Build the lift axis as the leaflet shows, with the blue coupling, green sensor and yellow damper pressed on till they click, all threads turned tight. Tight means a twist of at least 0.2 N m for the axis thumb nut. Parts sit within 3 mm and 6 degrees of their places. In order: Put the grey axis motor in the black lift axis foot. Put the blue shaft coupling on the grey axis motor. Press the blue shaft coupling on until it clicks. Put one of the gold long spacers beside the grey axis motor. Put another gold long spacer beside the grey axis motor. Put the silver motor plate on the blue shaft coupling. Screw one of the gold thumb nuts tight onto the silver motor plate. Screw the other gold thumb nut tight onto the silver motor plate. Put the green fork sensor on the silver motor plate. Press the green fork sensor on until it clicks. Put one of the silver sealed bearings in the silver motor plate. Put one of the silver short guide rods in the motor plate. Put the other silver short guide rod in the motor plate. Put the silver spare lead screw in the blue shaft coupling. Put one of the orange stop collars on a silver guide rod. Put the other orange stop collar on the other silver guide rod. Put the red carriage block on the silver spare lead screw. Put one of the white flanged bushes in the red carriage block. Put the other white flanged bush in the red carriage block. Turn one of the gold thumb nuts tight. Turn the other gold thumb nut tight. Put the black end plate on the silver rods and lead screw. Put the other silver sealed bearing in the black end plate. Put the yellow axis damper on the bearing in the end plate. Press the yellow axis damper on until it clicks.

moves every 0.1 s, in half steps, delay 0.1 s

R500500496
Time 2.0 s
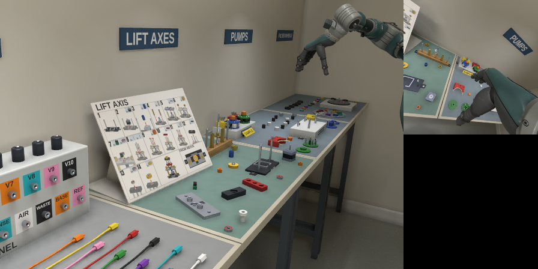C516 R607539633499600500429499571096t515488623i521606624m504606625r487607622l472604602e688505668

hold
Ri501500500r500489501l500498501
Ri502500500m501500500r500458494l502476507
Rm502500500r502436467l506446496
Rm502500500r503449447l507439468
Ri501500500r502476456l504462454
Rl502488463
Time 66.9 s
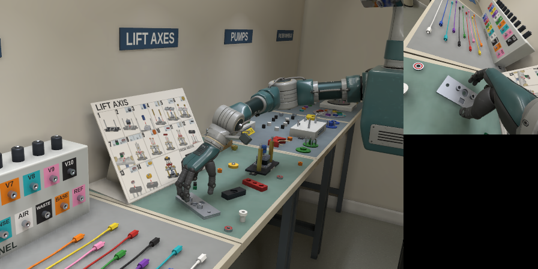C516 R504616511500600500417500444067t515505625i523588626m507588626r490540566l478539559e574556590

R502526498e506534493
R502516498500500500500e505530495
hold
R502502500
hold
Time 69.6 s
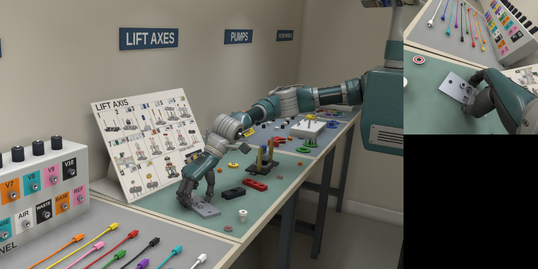C516 R504621511500600500418500443050t515515624i523580626m506580625r491541558l479540553e576563589

hold
R502490498t502523496m500488498r500502499l500501499
R505478503
R516450522
R528428549t501522496i499489499m500489498
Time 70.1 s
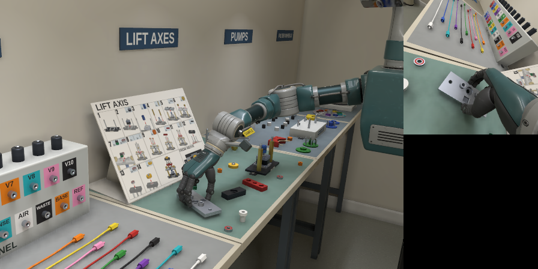C516 R505619511500600500418500443050t515515624i523580626m506580625r490543556l478542551e576562589

R539424574
R549438588
R554452593t501521496
R555460596500502498500i500490498
R557466596500518498500e561488587
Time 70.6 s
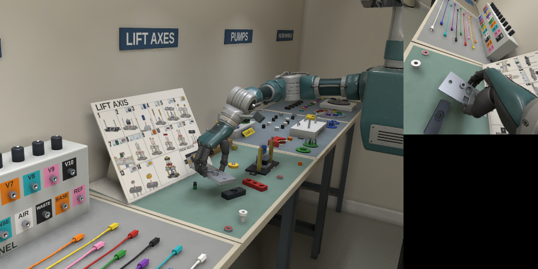C516 R516603531499600500418500443050t515515624i523580626m506580626r490543556l478542551e583553610

R557470596500534498500
R560472593500544500500
R562472593502548498500
R566474592502550498500
R567476590500550498500
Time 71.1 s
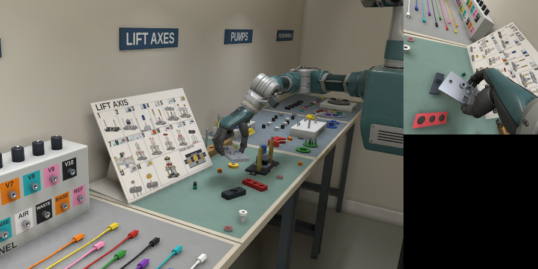C516 R531595556500600500404500473050t515515624i524580625m507580626r490543556l478542551e600549630

R569478586500550498500
R572478585500550498500
R576480584502550498500
R576484584502550498500
R576488584502548500500
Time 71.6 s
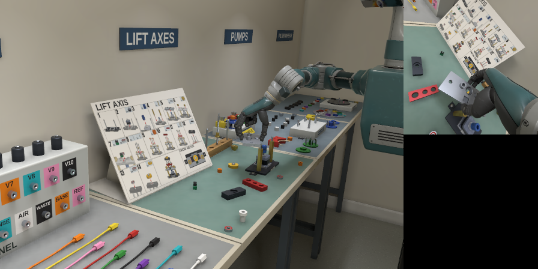C516 R550590579500600500401500516050t515515624i524580625m507580626r490543556l478542551e619546643

R575494581500548500500
R560506564500540498500
R540516541500530498500
R519516518502516498500
R507506506
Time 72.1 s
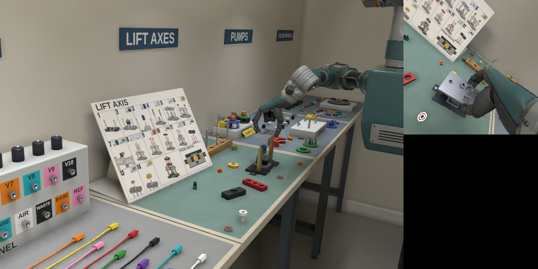C516 R564591595499600499413500549050t515515624i524580625m507580626r490543556l478542551e637546649

hold
hold
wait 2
R499498496
hold
hold
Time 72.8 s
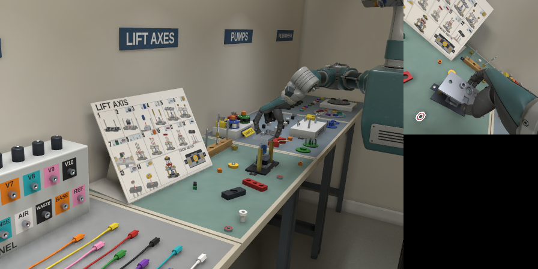C516 R564592595500600500413500549050t515515624i524580625m507580626r490543556l478542551e637546649

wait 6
R500500498
R500502500499498496500
R500506502495498493500
R500506502497498495500
R500508498
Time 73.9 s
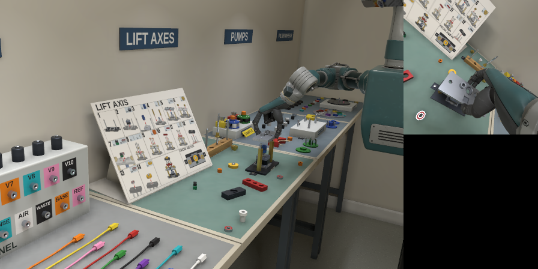C516 R564593596502600499413503548050t515515624i524580625m507580626r490543556l478542551e637546649

R501506496
R501506496
R501506496
R500506498
R500504498
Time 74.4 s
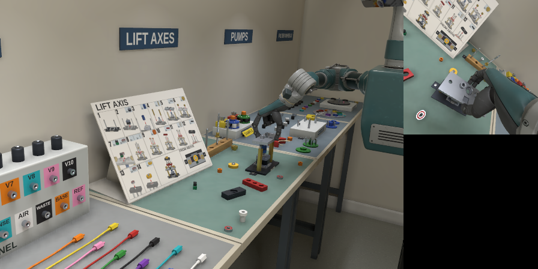C516 R564595596503600498412503548050t515515624i524580625m507580626r490543556l478542551e638547649

hold
hold
R501498496
hold
hold
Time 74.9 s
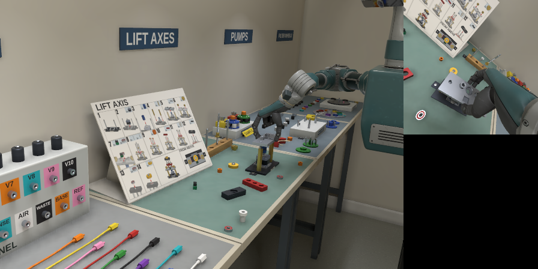C516 R564596596503600498412503548050t515514624i524580625m507580626r490543556l478542551e638548649

R501506496
R501514496500498500500
R501516496
R501512496t502516498i499493500m500492498
R501506496500500500500t500505500i500497500m500497500
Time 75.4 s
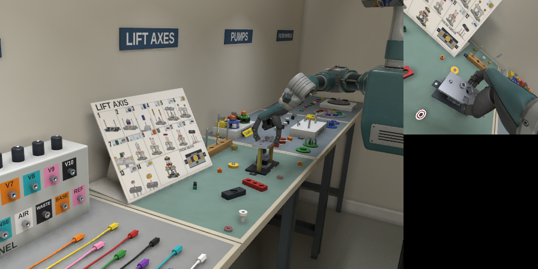C516 R564598596503600498412504547050t515515624i524580625m507580626r490543556l478542551e638549649

Rt500499500i500501500m500501500
Rt500499500m500501500
Rt500499500i500502500m500502500
Rt500498500i500502500m500502500
Rt500494500i500506500m500505500r500499501l500499501
Ri500504500r500499502
